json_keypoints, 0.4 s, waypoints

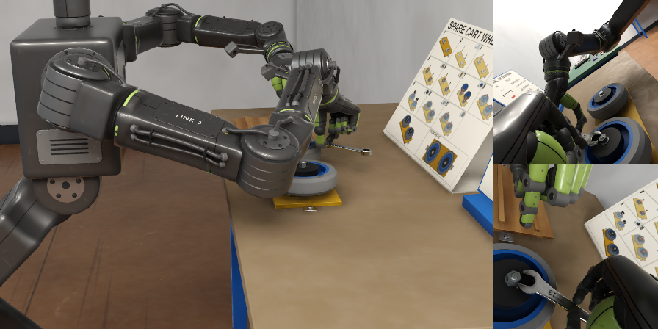R 498 62 47, 2 12 -99, 61 78 11, 3, tips 17 33 107, 19 56 109, 6 44 64, -10 42 57, -22 41 52. L 434 156 102, 8 -49 -87, -15 85 -50, 0, tips 21 -44 80, 18 -48 125, 6 -44 75, -10 -41 66, -22 -39 60. Base. Camera 208 -1454 508, 8 95 -31, 100 -9 -2
{"right": {"points": [496.3, 47.6, 166.1, 491.6, 53.5, 45.8, 505.4, 71.1, 48.2], "thumb": [17.2, 32.9, 107.3], "index": [18.6, 56.5, 108.6], "middle": [6.3, 44.5, 64.2], "ring": [-10.4, 42.0, 57.1], "little": [-21.7, 40.9, 52.4]}, "left": {"points": [424.4, 215.6, 206.4, 432.2, 164.9, 97.5, 435.1, 147.8, 107.5], "thumb": [21.1, -44.4, 80.1], "index": [17.7, -47.7, 124.5], "middle": [5.9, -43.6, 74.8], "ring": [-10.3, -40.6, 65.9], "little": [-22.3, -38.8, 60.0]}, "base": [0.0, 0.0, 0.000]}

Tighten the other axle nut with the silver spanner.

{"right": {"points": [493.0, 48.9, 166.9, 488.8, 55.5, 46.7, 501.5, 71.6, 48.9], "thumb": [17.1, 36.2, 105.4], "index": [19.5, 51.2, 105.9], "middle": [6.3, 44.6, 64.2], "ring": [-10.6, 42.2, 56.7], "little": [-21.3, 40.8, 52.5]}, "left": {"points": [424.4, 215.6, 206.4, 432.2, 165.0, 97.5, 435.2, 147.9, 107.4], "thumb": [21.4, -44.4, 80.2], "index": [17.1, -47.2, 124.6], "middle": [5.9, -43.6, 74.7], "ring": [-10.3, -40.7, 65.8], "little": [-22.3, -38.8, 60.3]}, "base": [-0.2, 0.0, 0.000]}
